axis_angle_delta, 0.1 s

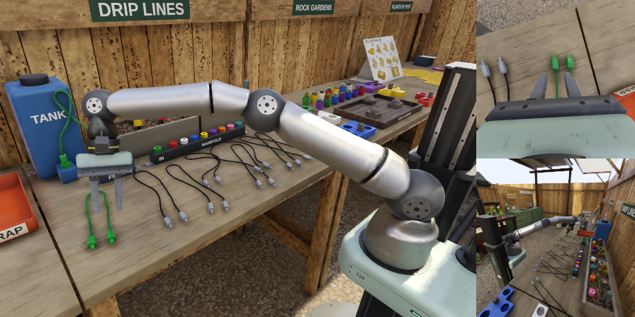R 558 -450 70, 23 33 -92, 96 -25 14, 35. Camera 695 148 495, -58 -66 -48, -75 66 2

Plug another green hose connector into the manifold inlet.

position: 0.0 0.5 -0.1; rotation: 0.89 -0.30 -0.35 1.0
